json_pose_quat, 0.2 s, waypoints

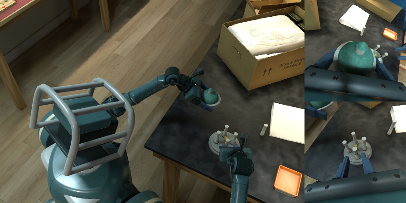R 551 -156 108, 54 58 -62, 73 -68 0, 33. L 637 43 157, 55 -59 -59, -72 -69 1, 98. Base. Camera -120 -484 1141, 42 52 -75, 77 -64 0
{"right": {"position": [0.551, -0.156, 0.108], "rotation": [0.175, -0.824, -0.359, -0.402], "gripper": 0.033}, "left": {"position": [0.637, 0.043, 0.157], "rotation": [0.181, 0.821, -0.350, 0.414], "gripper": 0.098}, "base": [0.000, 0.000, 0.000]}

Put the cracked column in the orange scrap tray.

{"right": {"position": [0.557, -0.150, 0.102], "rotation": [0.173, -0.824, -0.358, -0.404]}, "left": {"position": [0.639, 0.057, 0.160], "rotation": [0.180, 0.821, -0.350, 0.414], "gripper": 0.088}}
